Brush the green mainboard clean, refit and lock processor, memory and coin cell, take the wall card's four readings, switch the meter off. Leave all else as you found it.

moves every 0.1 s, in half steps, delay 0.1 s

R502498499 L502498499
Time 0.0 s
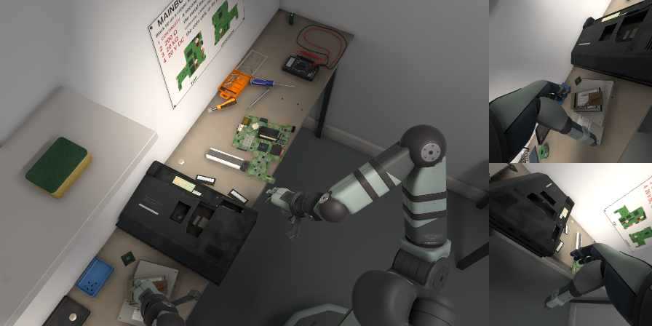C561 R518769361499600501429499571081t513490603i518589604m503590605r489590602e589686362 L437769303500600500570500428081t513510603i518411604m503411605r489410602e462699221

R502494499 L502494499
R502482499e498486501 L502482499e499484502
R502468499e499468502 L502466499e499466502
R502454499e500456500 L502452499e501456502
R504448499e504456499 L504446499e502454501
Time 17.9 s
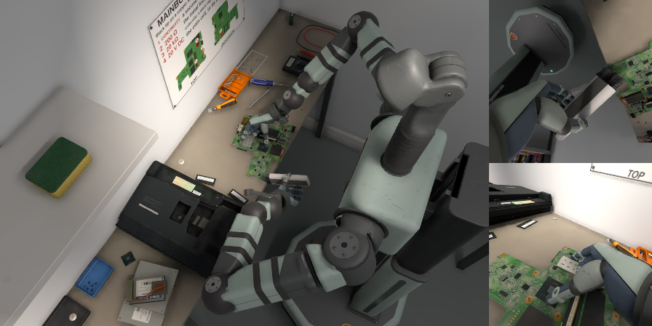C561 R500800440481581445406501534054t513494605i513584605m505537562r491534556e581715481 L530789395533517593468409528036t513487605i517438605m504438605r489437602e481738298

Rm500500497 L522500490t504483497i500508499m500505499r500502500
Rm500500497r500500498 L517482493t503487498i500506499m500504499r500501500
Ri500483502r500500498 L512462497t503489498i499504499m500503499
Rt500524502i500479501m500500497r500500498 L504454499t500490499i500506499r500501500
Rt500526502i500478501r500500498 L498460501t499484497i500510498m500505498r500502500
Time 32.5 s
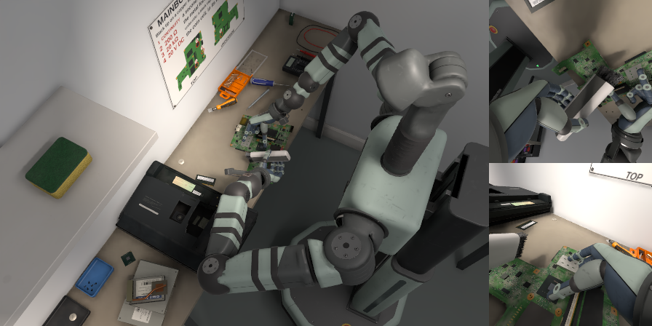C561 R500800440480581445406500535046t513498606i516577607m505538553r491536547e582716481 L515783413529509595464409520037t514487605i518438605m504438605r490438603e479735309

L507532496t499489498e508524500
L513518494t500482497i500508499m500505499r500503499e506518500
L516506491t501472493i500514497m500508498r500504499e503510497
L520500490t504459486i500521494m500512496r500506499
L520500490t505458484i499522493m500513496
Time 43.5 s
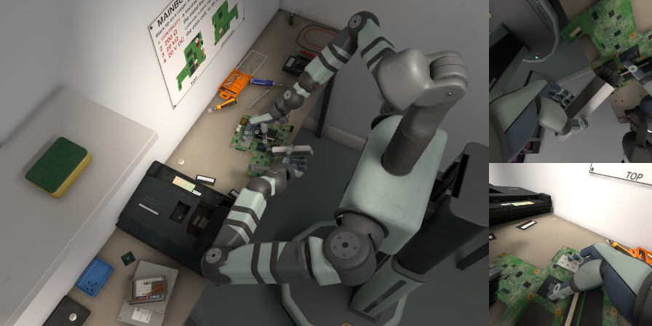C561 R500800440480581445406500535046t513498606i516577607m505538553r491536547e581716481 L530780417528506596463409517037t513487605i518438605m504438605r489438602e480738316

L399502541t500477495i499512497m500507498r500503500e497486519
L399506539
L401510539500498500500
L423520531r500503499
L463534516t501476494
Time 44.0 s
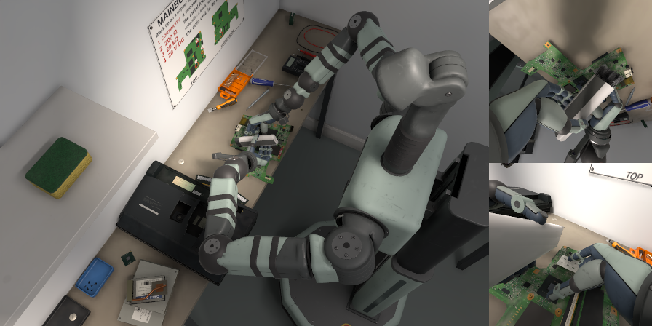C561 R500800440480581445406500535046t513499606i516577607m505538553r491536547e582715481 L503782429528506596462409517037t512487605i517438605m503438605r489438603e479734321

L494540502t501474494i500513497m501508498
L507532494i500514497
L512520493t501472493i500515497m500509498
L518508491
L524504489t502473493
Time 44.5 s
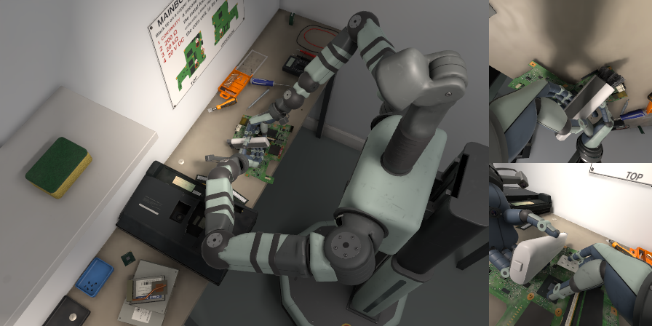C561 R500800440480581445406500535046t513499606i516577607m505538553r491536547e582715481 L500789430528506596463409516037t512487605i517438605m504438605r489437602e480737324

L526500489t503475494i500513497m500508498
L526500489t503477495i500511497r500503500
L526500489t503479496i500510498m501507498
L524500489t503480496i499509498r500502500
L524500489m500506498r500503499
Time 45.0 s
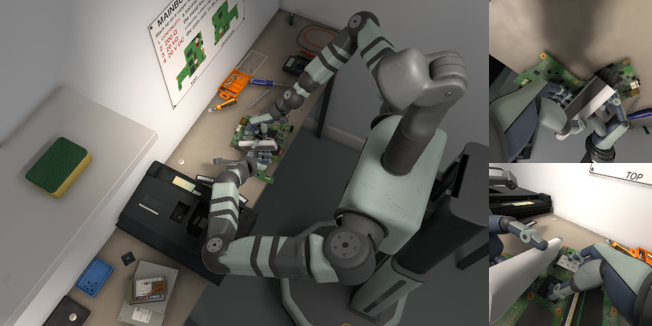C561 R500800440480581445406500535046t513499606i516577607m505538553r491536547e582715481 L506790428527506596463409517037t511487605i518439605m504438605r489437603e480738321

L524500489i499510498
L524498489t503476495i500511498m500507498
L524498489t504473494i500513497m500508498
L525498491t503472493i500515497m500509498
L525500491i500515496
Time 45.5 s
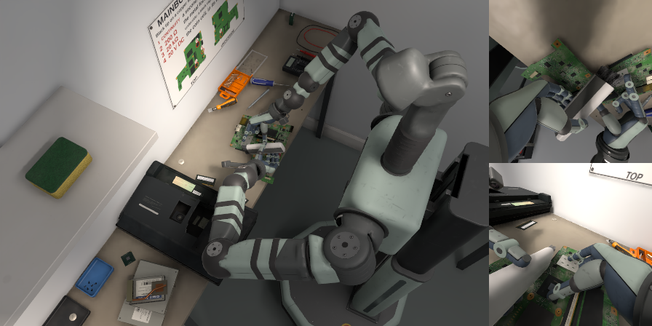C561 R500800440480581445406500535046t513499606i516577607m505538553r491536547e582715481 L513790425527506596463409517037t513487605i517438605m504438605r489437602e481739319

L524500489t501474493
L526502489t502475494i499513496m500508497e502510493
L524502489t503477495i499512498e503512495
L524500489i499511498m500507498e503510495
L524500489e503508495
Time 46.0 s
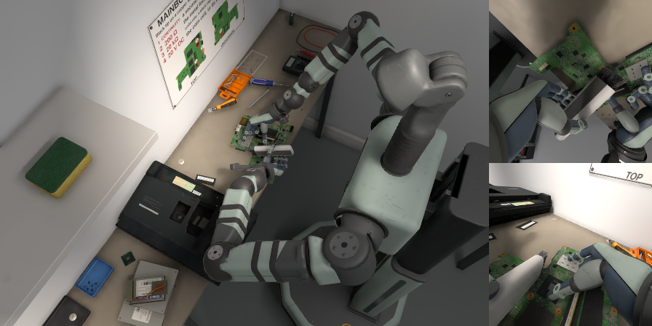C561 R500800440480581445406500535046t513499606i516577607m505538553r491536547e582716481 L519790423527506596463409516037t511488605i517439605m503438605r489437602e481741318

L524500489t504477495
L526500489
L524500489t505478496i500510498
L527500491t505479496r500502500
L524500489
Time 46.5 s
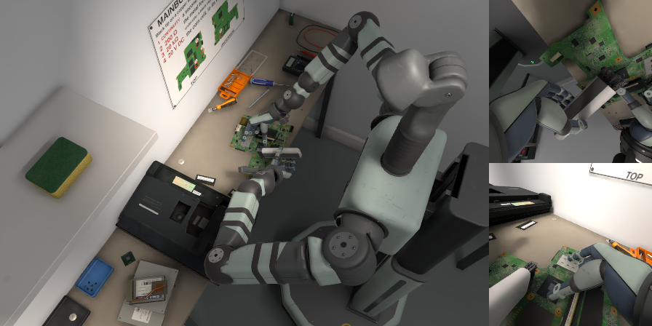C561 R500800440480581445406500535046t513499606i516577607m505538553r491536547e582716481 L525790420527506596463409516037t511488605i517439605m503438605r489437602e482743316

L524498489m500506498
L524498489
L525502491t504475494i500511497m500507498r500503500
L525502491t504474494i500512497
L524502489t505473494m500508498
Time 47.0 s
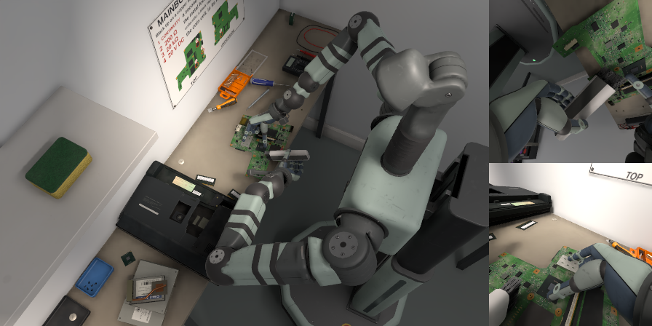C561 R500800440480581445406500535046t513499606i516577607m505538553r491536547e582716481 L532790418527506596463409516037t512488605i517439605m503438605r489437602e482744316

L526500489t505471493i499513497r501504499
L524498489
L524498489t505472493
L524498489t505473494
L523488492e502506501
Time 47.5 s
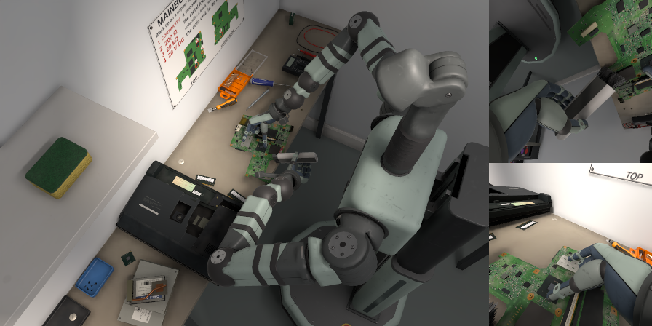C561 R500800440480581445406500535046t513499606i516577607m505538553r491536547e582716481 L538790415527506596463409516037t512488605i517439605m503438605r490438602e483746316

L515472494t505474494i500512497r500503500e499494504
L507468496t501476494m501507498e495486503
L502480499t499477495e495488503
L502494499500502500500t498478495e499496502
hold
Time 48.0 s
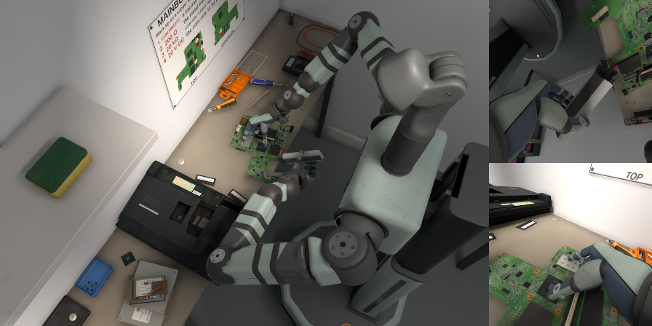C561 R500800440480581445406500535046t513499606i516577607m505538553r491536547e582716481 L542785414527506596462409517036t516487605i517437605m504438605r490439603e482745317

Lt498478495
L499492498
L499476498
L475472509t498477494r500503499
L436482525
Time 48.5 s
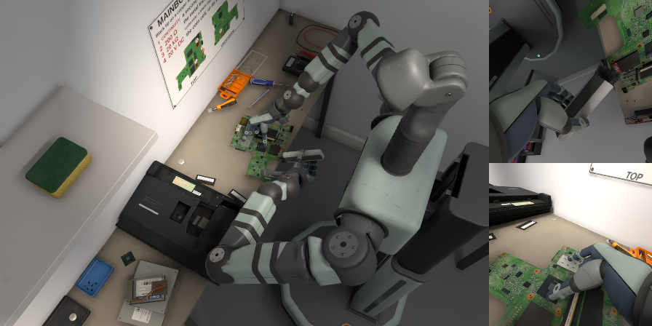C561 R500800440480581445406500535046t513499606i516577607m505538553r491536547e582716481 L542783413528507596462409517037t515487605i517438605m504438605r490438603e482743317

L406492537
L399500539t499473493i500515497m500508498e492478502
L398504538t500471492i500515496e496486507
L401504539e496484518
L399506539t500472493e498484523
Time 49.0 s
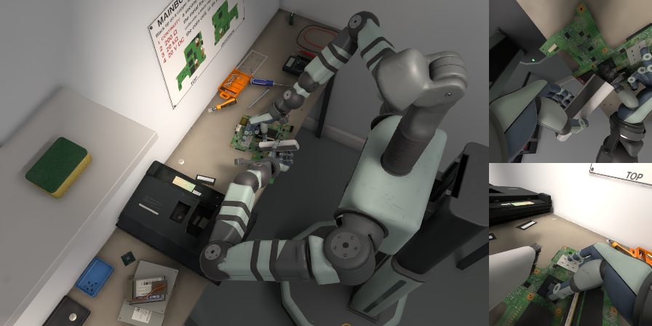C561 R500800440480581445406500535046t513499606i516577607m505538553r491536547e582716481 L520781423528507596462409517037t514487605i518438605m504438605r489438602e480737318

L399510539500498500500t500473493
L421520529t499474494i499514497
L462534514t499476494i499513497m500507498r500503500
L494538502t499477495i500512498r500502500
L509532495t499478495
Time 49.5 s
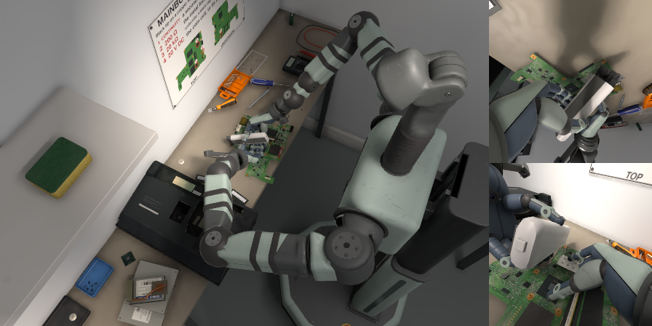C561 R500800440480581445406500535046t513499606i516577607m505538553r491536547e582716481 L499785432528506596462409517037t513487605i517438605m503438605r489438602e480735325

L514520492i500512498r501503499
L520508490t500479496i499511498
L522502490t502480496i499510498m500506498
L526500489i500509498r500502499
L524498489t503480496
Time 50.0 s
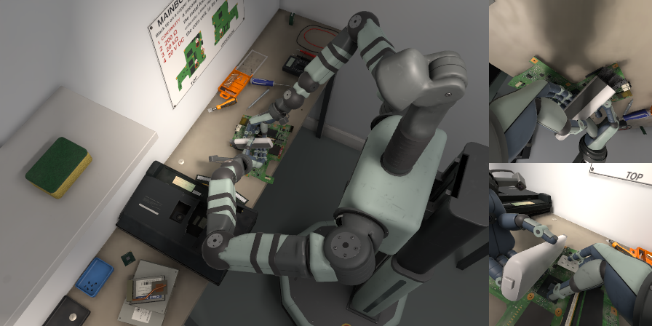C561 R500800440480581445406500535046t513499606i516577607m505538553r491536547e582716481 L503790430527506596463409517037t511488605i517439605m503438605r490437602e481738324

L524496489t503477495i500510497m500507498
L524496489t504474494i499513497m500508498
L524498489t504471492i499515496m500509497r500503500
L524500489t504467490i500517495m501510497
L524500489r500504500
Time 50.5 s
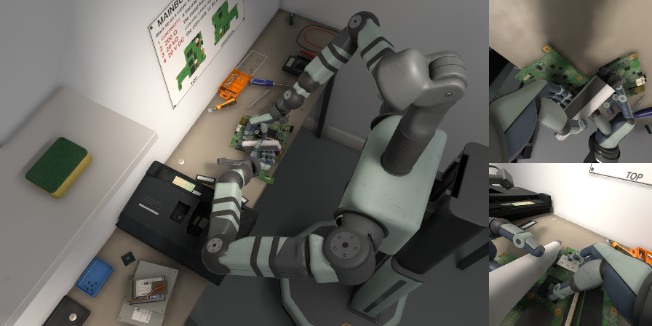C561 R500800440480581445406500535046t513499606i516577607m505538553r491536547e582716481 L509789427527506596463409517037t512487604i517438605m503438605r490437602e480739321

L526500489
L524502489t504469491i499516496
L524502489t504472493i499514497m500509498
L524502489t504476494i499512497m499508498
L524502489t504479496i499510498m499507498r500503499e505514495
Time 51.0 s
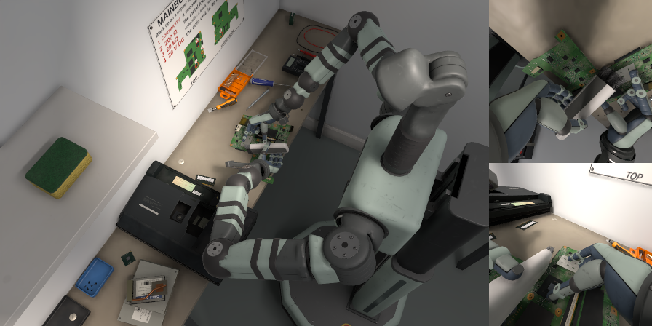C561 R500800440480581445406500535046t513499606i516577607m505538553r491536547e582716481 L516790425527506596463409517037t512487605i518439605m504438605r490437603e481740319

L524500489t503482497i499509499m500506499
L526500489t504483498i499508499r500502499
L524500489t504484498i500507499m500505499
L524500489t504482497i500508498r500501500
L524500489
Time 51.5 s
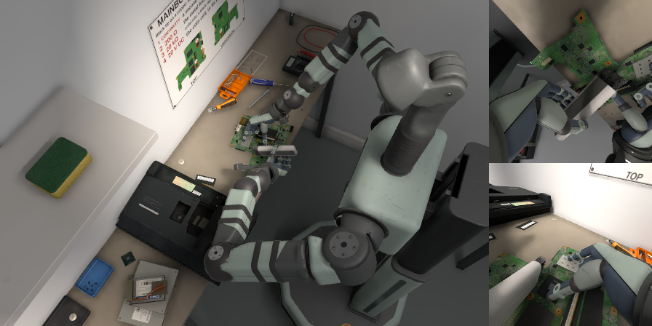C561 R500800440480581445406500535046t513499606i516577607m505538553r491536547e582716481 L522790422527506596463409517038t512488605i517439605m504438605r490437602e482742318

L524500489t504478496i499509498m500506498
L525500491t505473494i499512497m500507498r500503500
L525500491t506468491i499515496m500509497
L526498489r500504499
L524500489t505471492i500514496
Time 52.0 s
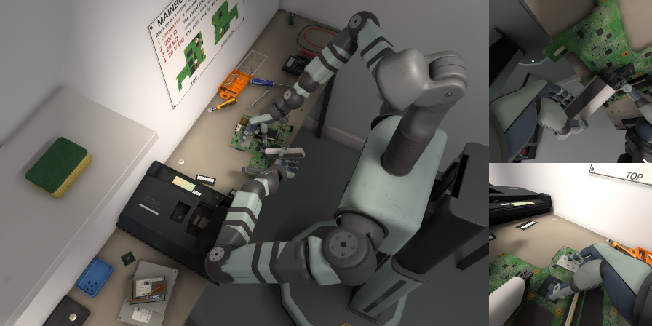C561 R500800440480581445406500535046t513499606i516577607m505538553r491536547e582716481 L528790420527506596463409517037t512488605i517439605m504438605r490437602e482744317

L524502489t505472493i500514497
L524504489t505474494i500513497m500508498r500503500
L526502489t505476494i500511497m500507498r500502500
L526500489t505479496i500509498m500506499
L524498489t505482497i499507499m500505499
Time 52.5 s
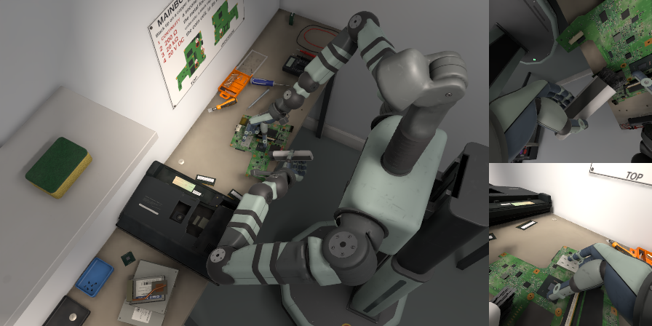C561 R500800440480581445406500535046t513499606i516577607m505538553r491536547e582716481 L535790417527506596463409517037t512488605i518439605m503438605r489437602e483745317

L525498491t504480496i499508498
L525498491m500506498
L520490490t504478495i500510498
L514472492t505473493i500513497m500508497r500503499e499494502
L507466496t503468491i500517496m500510497r500504499
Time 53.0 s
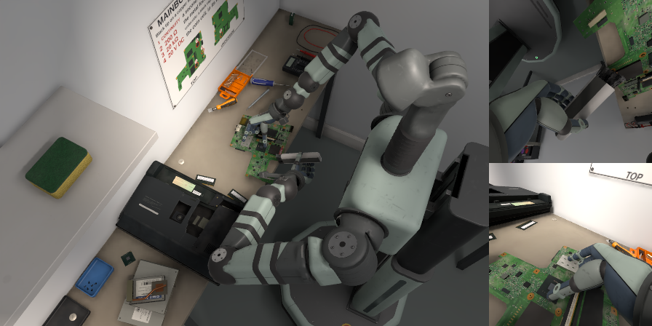C561 R500800440480581445406500535046t513499606i516577607m505538553r491536547e582716481 L541789415527507596462409517037t514487605i517438605m503438605r489438602e483747317

L504480499500502500500t501464488i500521494m500511496
hold
Lt499467489i500520494m501510497
Lt499470491i500518495m501509497
L499492498t497476494i500514497m501507498r500501500
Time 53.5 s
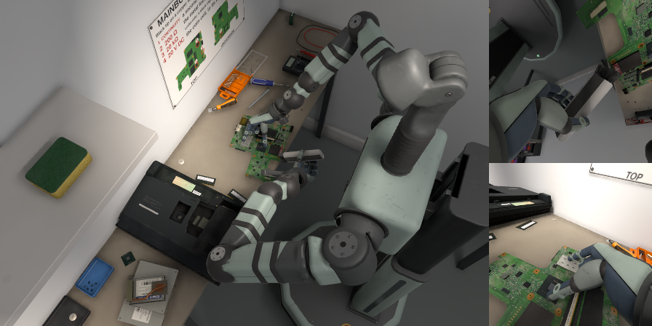C561 R500800440480581445406500535046t513499606i516577607m505538553r491536547e582716481 L542785414528507596462409517036t516486605i517438605m503438605r489439602e483745318

L499476498t497480496i499512498m500506499
L500472500t497483497i499510498
L500484500t498486498i500509499m500505499r500501500
Lt498487498i500508499
Lt499484497i500509498
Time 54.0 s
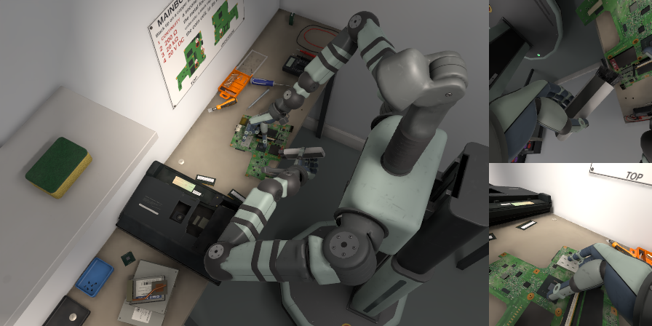C561 R500800440480581445406500535046t513499606i516577607m505538553r491536547e582716481 L542781414528507596462409517037t514487605i517438605m503438605r489438602e482742319

Lt500476495i500512497m500507498r501502500
L477498492t501473493i500514496m500508497r501503499
L436496478498504501500t501469491i500516496m501510497r501504499
L406498465496508501500i500517496
L397500461494510500500t501468490
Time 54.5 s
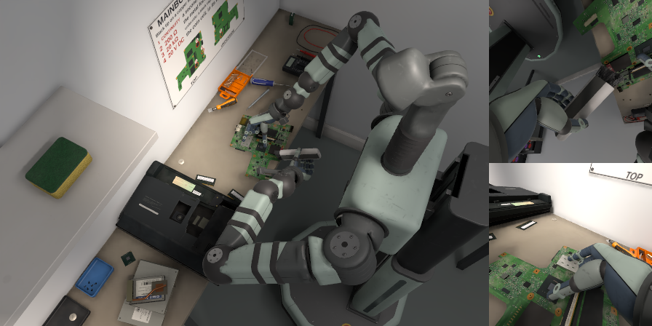C561 R500800440480581445406500535046t514499606i516577607m505538553r491536547e581716481 L536781413529507595463409518037t513487605i517438605m503438605r490438602e480739314

L399504463494510500500t501470491e496470447
L399510463494510500500t500472492i499516496m500509497r500503500
L422522471496508501500t500476494i499514497m500508498r500502500
L461534486498504501500t500480496i499512498m500507498
L495540495t499482497i500510498
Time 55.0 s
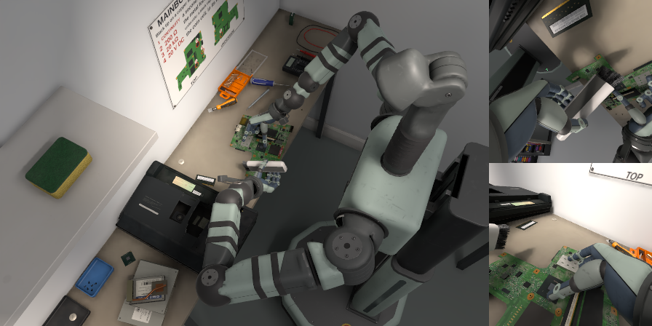C561 R500800440480581445406500535046t513499606i516577607m505538553r491536547e582716481 L511783404537512592465410526037t513487605i517438605m504438605r490437602e479731302

L510532497t499484497i500509498m500506498
L515520496t499485497i500508498r500502500
L517508493t500482497i500509499
L519502493t503474494i500512497m500507498r500503499
L519500493t505464489i499517495m500510497r500505499
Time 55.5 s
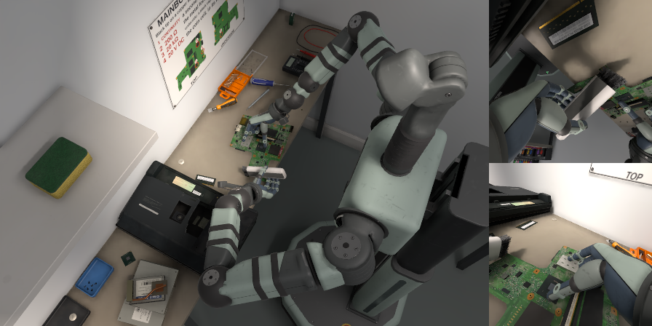C561 R500800440480581445406500535046t513499606i516577607m505538553r491536547e582716481 L512790402538512592465410526037t511488605i518439605m504438605r490437603e480734302

L521500492i499518495
L521500492t505465489i499517495
L519498493t503468490i500517495
L519498493t503471492i500515496m500509497
L517486493t502475494i500513497m500508498r500503499
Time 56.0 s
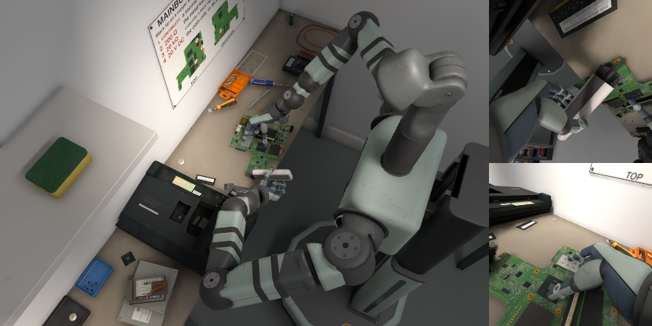C561 R500800440480581445406500535046t513499606i516577607m505538553r491536547e582716481 L517790400537512592465410526036t513487605i517438605m504438605r490437602e480735300

L513468494t501479496i499511498m500507499
L508456498t500481496i499510498m500506498r500502500
L504458499t500483497i500509498r500501500
L480474510t500485498i500508499m500505499
L443498528502500499500t500479496i500511498m500506499r500502500e496498518
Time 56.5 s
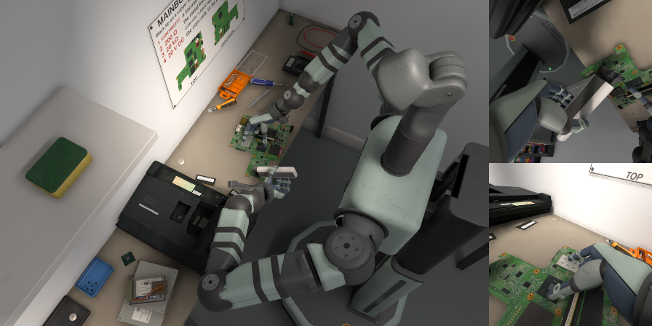C561 R500800440480581445406500535046t513499606i516577607m505538553r491536547e582716481 L520782399537512592465410526037t514487605i517438605m504438605r489437602e479731299

L438520531t501470492i500516496m500509498r500503499
L465536518t501469491i500517496m500510497r500504499
L494540502t501471492
L507532496t500473492i499516496m500509497
L513518494t500474493i499515496r500503500
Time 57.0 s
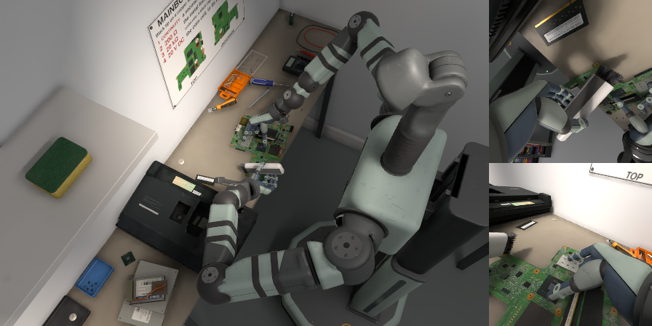C561 R500800440480581445406500535046t513499606i516577607m505538553r491536547e582715481 L510787404538512592465410526036t514486605i518438605m503438605r489438602e479733303

L516508491t501476494i500513497m501508498
L520502490t503477495i500511497m501507498r500503500
L520500490t504478496i500510498
L523500492
L521500492
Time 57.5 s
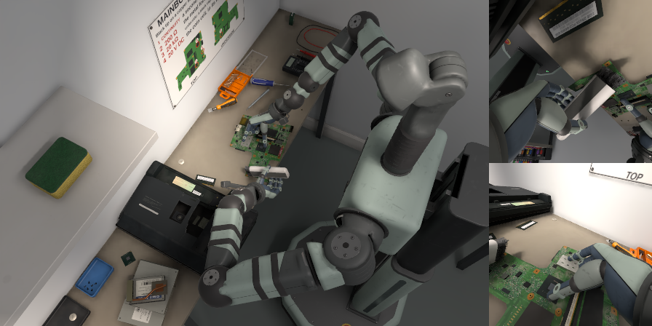C561 R500800440480581445406500535046t513499606i516577607m505538553r491536547e582715481 L515790403537511592465410525037t511488605i518439605m504438605r489437603e480735302

L521500492t504476495i500511498
L521498492t504474494r501504499
L519488493t504473493i499512497
L513470494
L507458496t504472493i499513497m500508498
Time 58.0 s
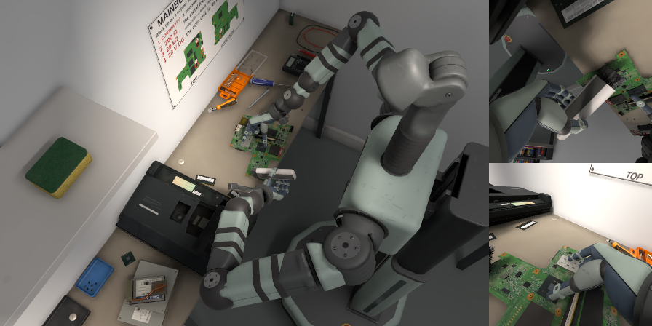C561 R500800440480581445406500535046t513499606i516577607m505538553r491536547e582715481 L520789401537512592465410525037t512488605i518439605m504438605r490437603e480735301

L502456499t502473493i500515497e497484495
L478472512t500473493
L442498532502498499500t499474494
L437520535504498499500
L463536518t499476495i500514497
